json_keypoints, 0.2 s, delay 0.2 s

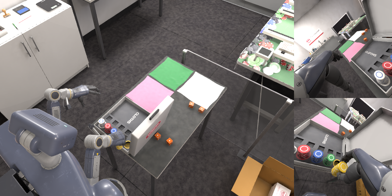R 341 71 118, 7 6 -100, 97 -23 5, 32, tips 15 22 124, 24 68 125, 7 69 125, -10 43 56, -22 41 51. L 407 361 202, 33 -9 -94, -91 24 -34, 96, tips 15 12 123, 21 -106 124, 4 -106 125, -13 -107 122, -28 -104 102. Base. Camera 37 -444 1284, 44 41 -80, 66 -75 -2
{"right": {"points": [332.6, 64.2, 237.1, 315.4, 76.7, 116.2, 365.7, 64.9, 118.8], "thumb": [15.0, 22.2, 124.0], "index": [23.8, 68.5, 125.3], "middle": [6.5, 69.4, 125.3], "ring": [-10.0, 43.4, 55.7], "little": [-21.7, 41.4, 50.9]}, "left": {"points": [367.5, 372.2, 314.7, 354.7, 375.4, 182.1, 459.9, 347.3, 221.9], "thumb": [15.0, 12.0, 123.1], "index": [21.1, -105.7, 124.2], "middle": [4.0, -106.2, 125.3], "ring": [-12.6, -106.9, 121.5], "little": [-28.2, -104.4, 102.2]}, "base": [0.0, 0.0, 0.000]}

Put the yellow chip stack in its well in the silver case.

{"right": {"points": [376.1, 49.5, 217.4, 371.3, 62.6, 96.8, 405.9, 50.2, 99.7], "thumb": [16.7, 43.3, 118.2], "index": [22.2, 57.1, 122.2], "middle": [6.3, 60.2, 122.4], "ring": [-10.4, 43.0, 55.8], "little": [-21.1, 40.8, 51.1]}, "left": {"points": [367.5, 371.9, 314.6, 354.6, 375.2, 182.0, 459.9, 347.0, 221.8]}, "base": [0.1, -0.1, 0.000]}
